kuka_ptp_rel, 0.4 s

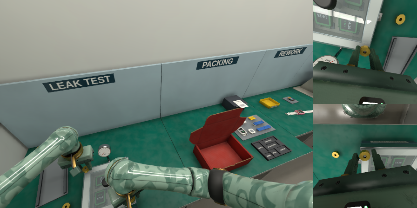R joints 32 8 -67 104 81 -136 111, 302 10 93, 1 0 -100, -23 97 0, 36. L joints 48 28 -58 85 87 -112 80, 472 179 97, 0 -1 -100, 1 100 -1, 26. Torso joints 430. Base. Camera 119 -27 678, 74 -25 -63, -32 -95 0

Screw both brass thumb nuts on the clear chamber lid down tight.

R: PTP_REL {A1 2.19, A2 1.14, A3 -2.54, A4 0.46, A5 0.10, A6 3.17, A7 -34.40}
L: PTP_REL {A1 0.56, A2 0.15, A3 -0.97, A4 -0.22, A5 0.29, A6 0.56, A7 -35.55}
L: GRIP(15.0)
